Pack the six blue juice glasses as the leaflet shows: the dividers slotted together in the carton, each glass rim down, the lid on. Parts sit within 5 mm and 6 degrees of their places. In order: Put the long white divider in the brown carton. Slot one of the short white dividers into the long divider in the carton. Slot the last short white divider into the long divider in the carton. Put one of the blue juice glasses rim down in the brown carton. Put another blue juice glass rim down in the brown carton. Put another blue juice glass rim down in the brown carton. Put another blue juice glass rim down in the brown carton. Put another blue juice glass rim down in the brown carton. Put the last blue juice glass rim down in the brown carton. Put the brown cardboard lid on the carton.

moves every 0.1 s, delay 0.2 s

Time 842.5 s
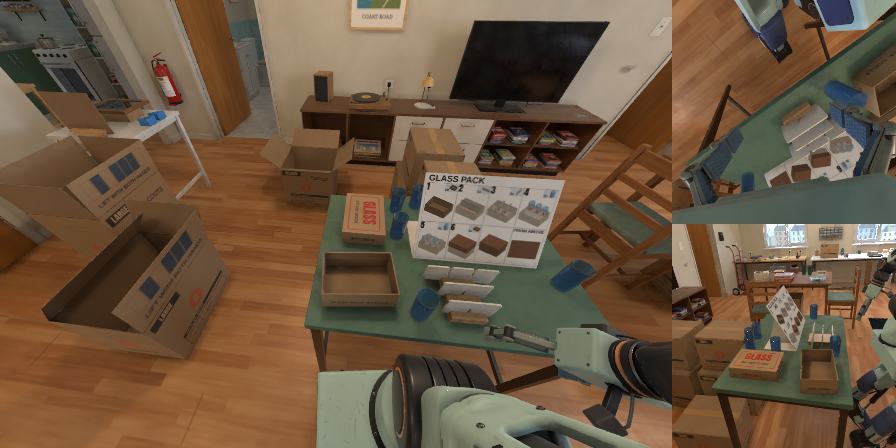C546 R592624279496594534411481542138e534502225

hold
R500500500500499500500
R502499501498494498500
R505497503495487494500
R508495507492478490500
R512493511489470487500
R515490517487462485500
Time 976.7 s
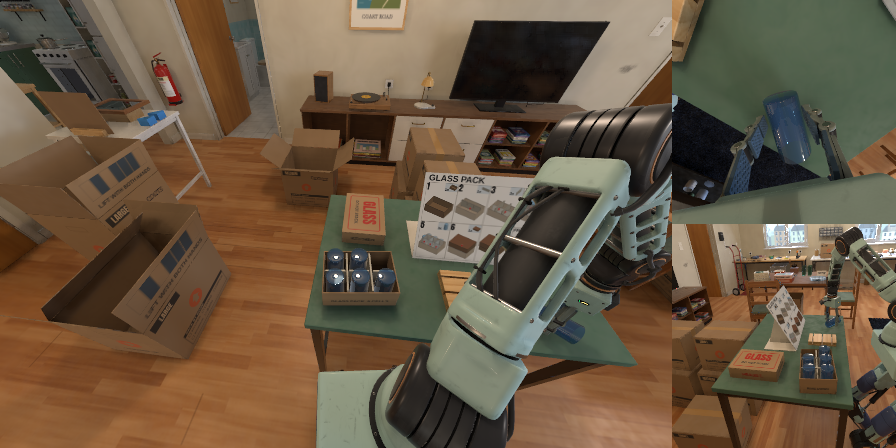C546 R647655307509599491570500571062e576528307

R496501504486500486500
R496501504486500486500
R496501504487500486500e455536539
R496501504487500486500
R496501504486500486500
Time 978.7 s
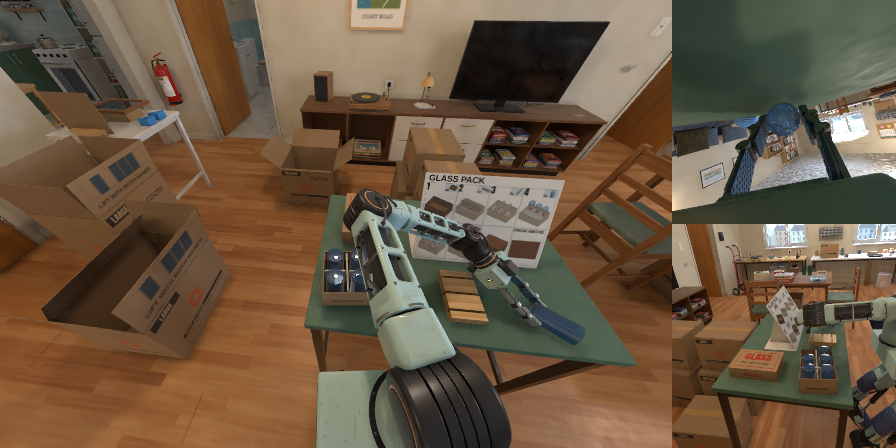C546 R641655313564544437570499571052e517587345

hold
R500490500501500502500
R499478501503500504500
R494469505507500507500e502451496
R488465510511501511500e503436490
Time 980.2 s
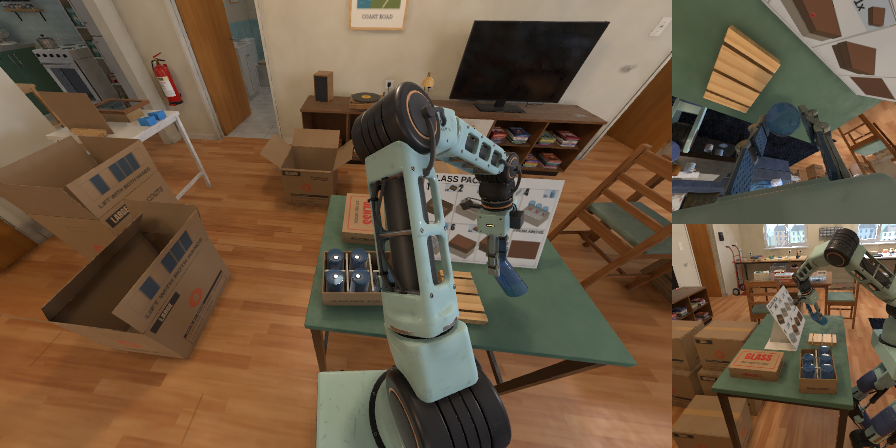C546 R611628339530591471571499570052e519530324

R451488520513500514500e501473469
R448487517513500515500e502473466
R448486510512501514500e503474464
R447486506512501514500e504475459
R446486502512500514500e507476454
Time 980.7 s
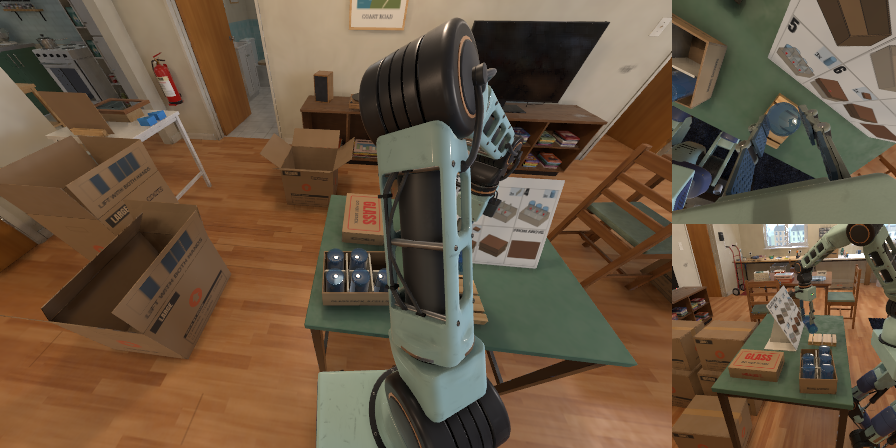C546 R584622351504600496572500569052e519514307

R446486498511500513500e511477450
R447487495511501513500e517479447
R447488493511501513500e525482445
R448491493511500513500e531488448
R453495494510500512500
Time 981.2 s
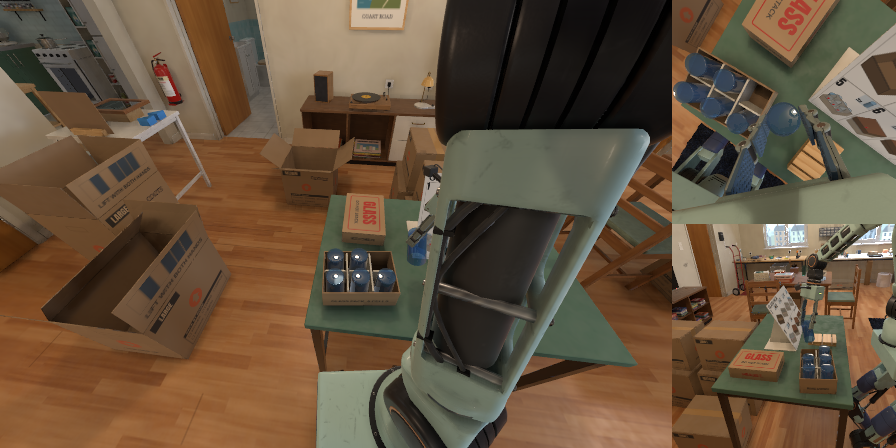C546 R555614351481596519573501568052e523501281

R468503496507500509500
R483508498504500505500
R493507500
hold
hold
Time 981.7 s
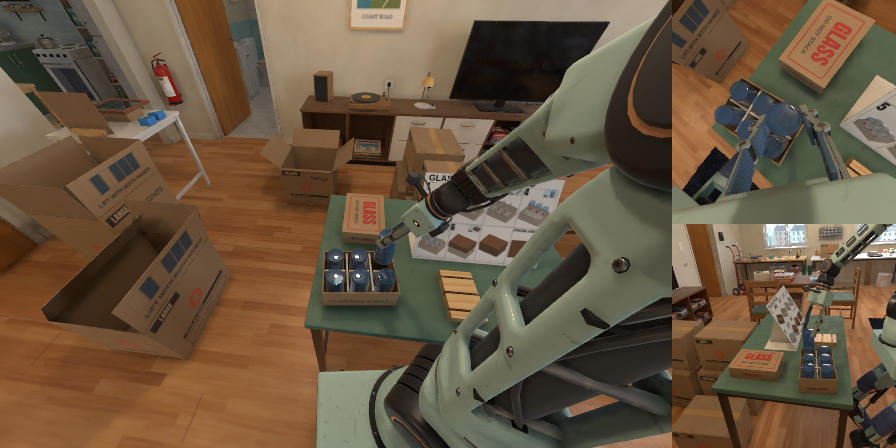C546 R536615349467589532573502569052e534497263

hold
R500510499
R499521499
R499529500
R501532500
R501531500
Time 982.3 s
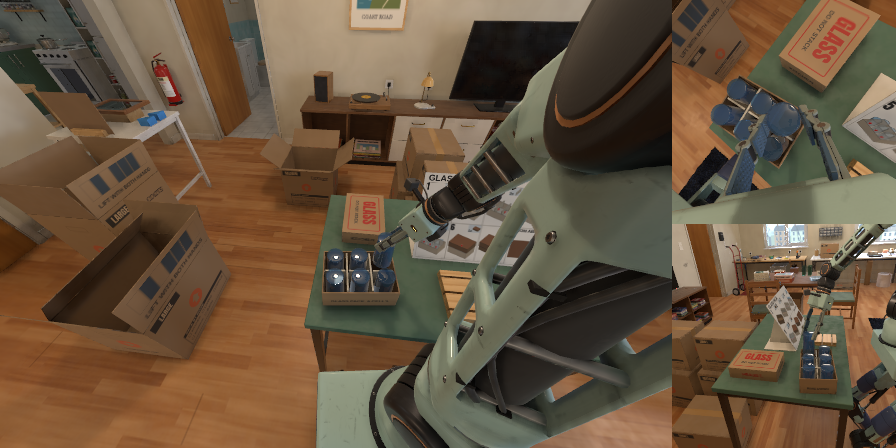C546 R536620349467589532573502569052e529498269

R501528500
R501520500
R500514499500500500515
R500507499500500500510
hold
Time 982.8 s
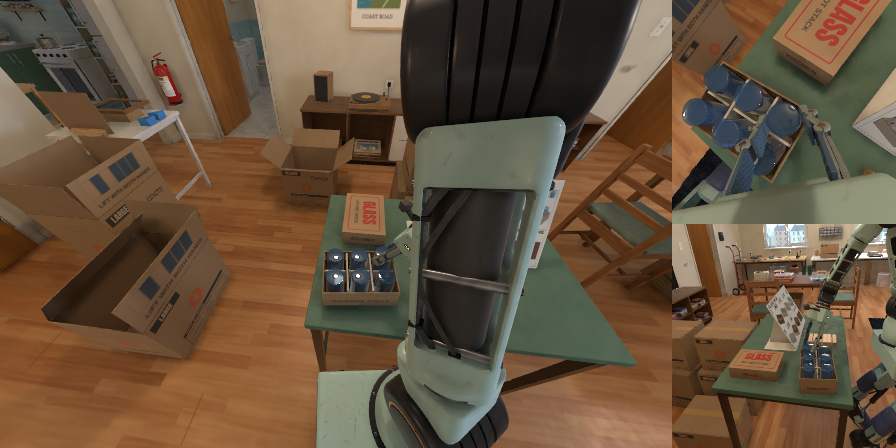C546 R537635349467589532573502568052e520504289

hold
hold
R499500500
hold
hold
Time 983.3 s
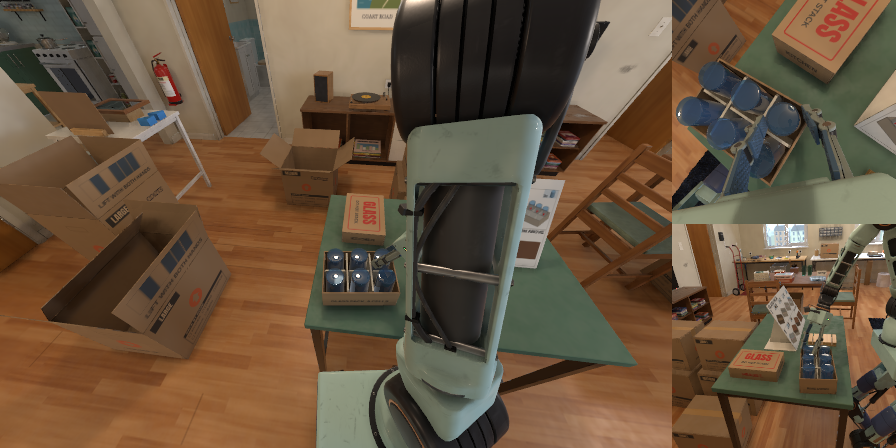C546 R537637349467589532573502569062e520505291

hold
R500490500
R500479500e504490476
R501471502499502500500e506489469
R500470508498505499503
R500478522496508498500
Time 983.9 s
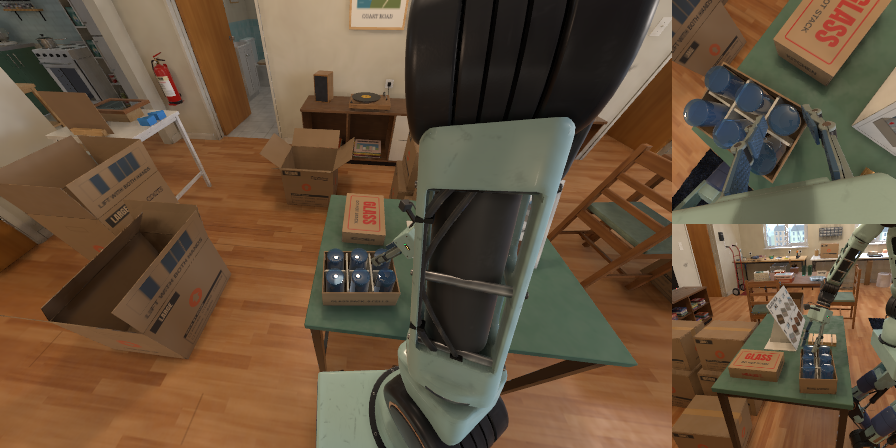C546 R536632349467589532573502568062e521502286

R500488535494511498506
R499499546494513498500
R499505549495513498500e466522543
R498505552496513498500e466526543
R495504551497513498503
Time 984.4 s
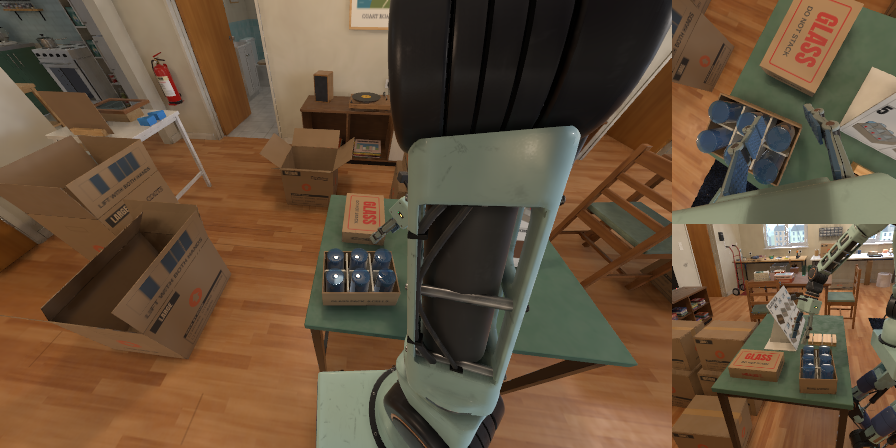C546 R537623360474592530582505557068e516503285

R492501550497512497500
R490499550497512497500
R488498551498513498500e479531529
R488500548499512498500e482533527
R489506544499513497500
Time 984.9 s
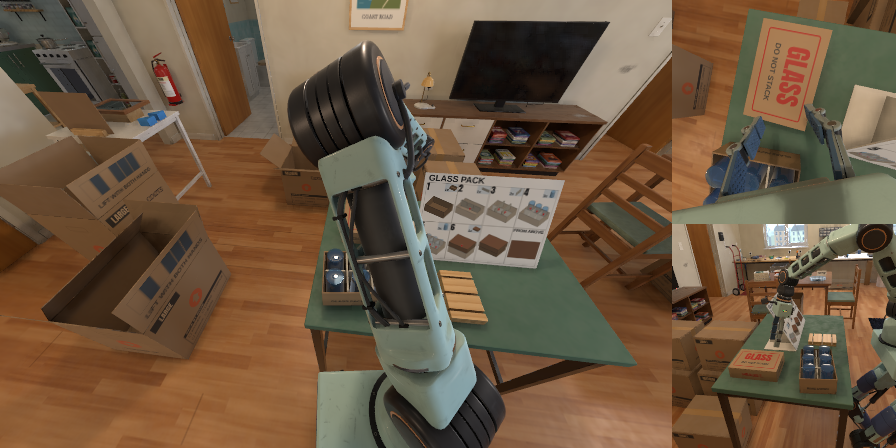C546 R534624392487596526594504533071e500519307

R491513536498513497503
R494517522499510498500
R498517510501506499500
R500510503501503500500
R501503500
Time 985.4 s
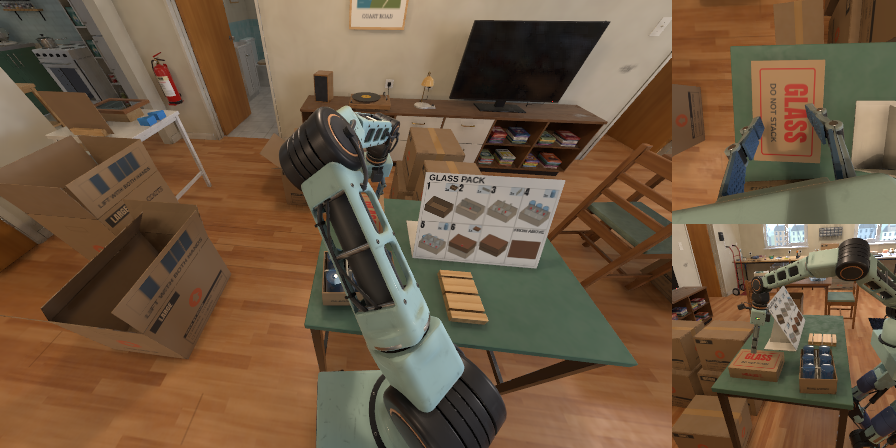C546 R529627412496597523599501512074e493536320

hold
hold
R500509500
R500519500
R500523500e496510505
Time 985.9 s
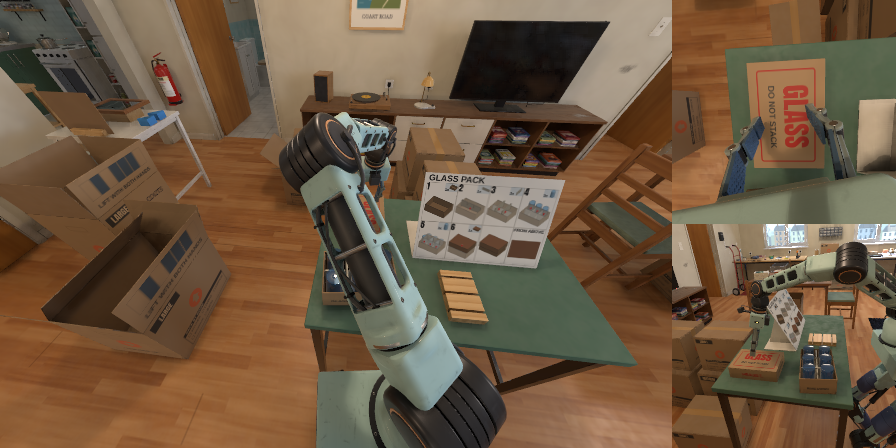C546 R529631413498597524600500508074e493538321

R500520500
R500517500
R500513499
R492507496
R483502493
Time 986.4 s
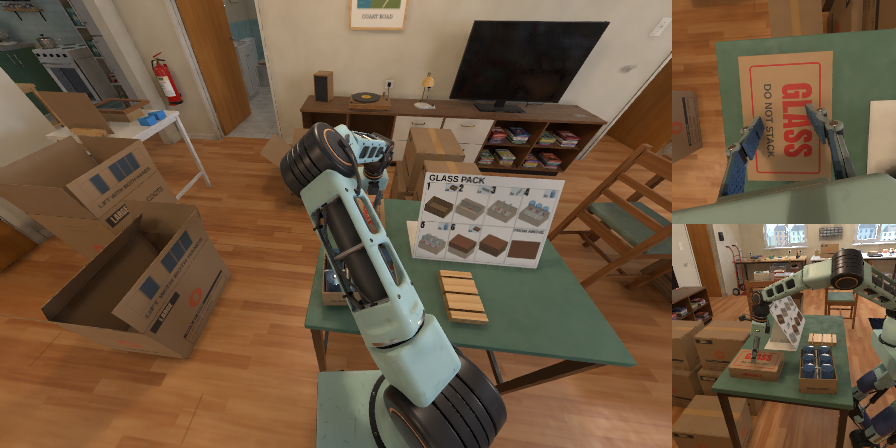C546 R530642413498597524600500508074e492542324

R476503490500500500500
R473503488
R471503487e482498485
R470503487e481499485
R470503487
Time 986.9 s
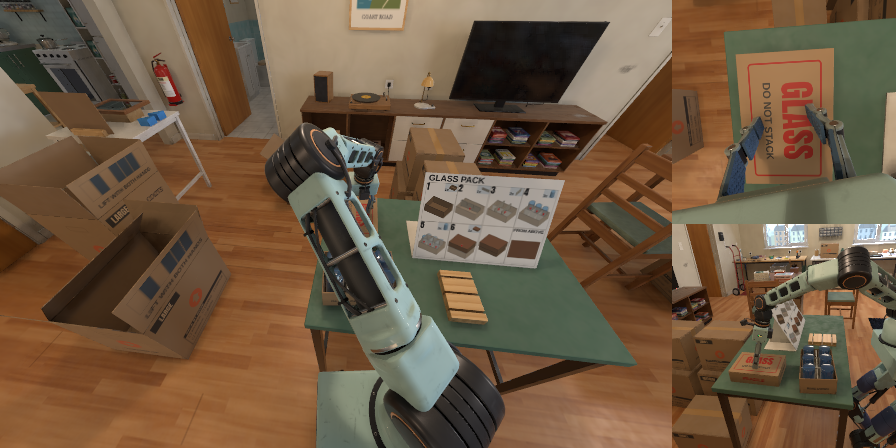C546 R522643410498597525600500508075e487540320

R471503487499500500497
R476503489499500500496
R482503492499500500509
R490503495
hold
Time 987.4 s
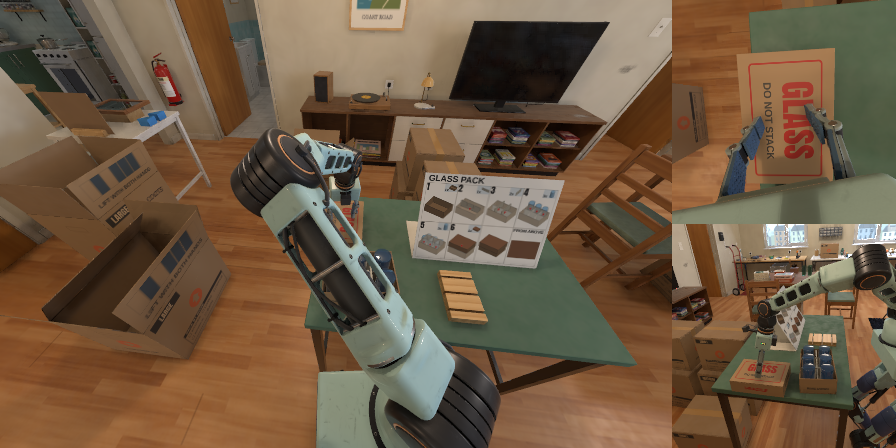C546 R506643404498597525600500508071e478539312

hold
hold
hold
R499492499500499500512
R499482499500500499500
R497477498501501493500e486500485
